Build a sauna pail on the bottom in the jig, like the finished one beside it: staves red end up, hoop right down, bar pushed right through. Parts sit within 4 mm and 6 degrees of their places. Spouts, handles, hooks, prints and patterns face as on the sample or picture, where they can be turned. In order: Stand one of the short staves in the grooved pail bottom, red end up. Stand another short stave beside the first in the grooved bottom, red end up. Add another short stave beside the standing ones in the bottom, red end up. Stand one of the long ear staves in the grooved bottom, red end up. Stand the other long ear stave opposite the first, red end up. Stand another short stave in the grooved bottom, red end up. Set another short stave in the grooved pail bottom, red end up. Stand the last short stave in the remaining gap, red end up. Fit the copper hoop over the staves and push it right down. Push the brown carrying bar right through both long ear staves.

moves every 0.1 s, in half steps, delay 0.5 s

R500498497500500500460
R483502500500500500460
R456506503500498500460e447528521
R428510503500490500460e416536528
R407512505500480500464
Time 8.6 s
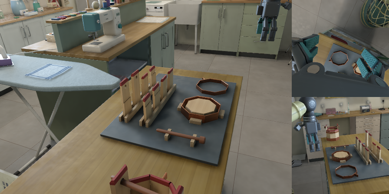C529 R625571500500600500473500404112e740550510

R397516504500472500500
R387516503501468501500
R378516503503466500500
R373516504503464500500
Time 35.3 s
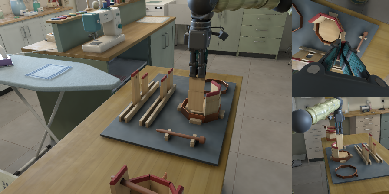C529 R541580435501600500459501409009e640531503

R500524500
R499524499e497516503
R501522499
R501522499
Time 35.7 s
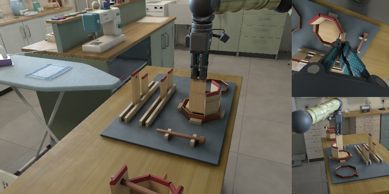C529 R542582434500600500459501409009e641532503

R501514499
hold
hold
hold
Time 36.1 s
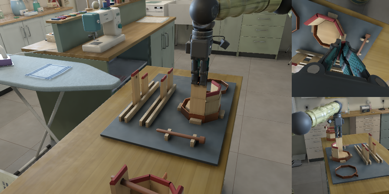C529 R542587435501600500459501409009e641534504

R500502500500500497521
hold
hold
hold
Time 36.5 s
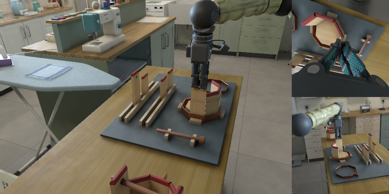C529 R543590435500600500459500409009e641535505

hold
hold
R499486499
R499462499
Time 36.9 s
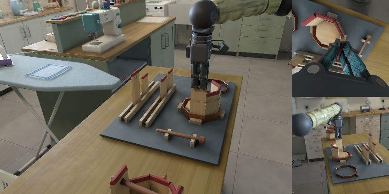C529 R543590435501600500459501409023e640535504

R497434500e501478496
R492414506e498474493
R474418519500488500504e490474488
R447442535500464500500e477484484
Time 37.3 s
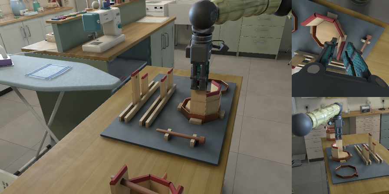C529 R543590435502600500459501409030e640535504

R425472550500444500500e467498483
R411494559500430500500e454508479
R405508559499424501500e448514476
R403518556500422503500e444516472
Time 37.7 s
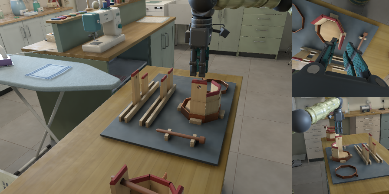C529 R541575436501600500460501408030e640531503

R401520555502422504500e442516468
R400522554503422503500e435518461
R398522550501422501500e429518452
R398526544501422501500e425518446
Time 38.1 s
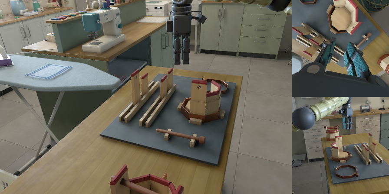C529 R525570447502600500502500400034e633529499

R406528538502426504500e433520448
R429530523502442504500
R454526511503462503500
R477516503503482503500
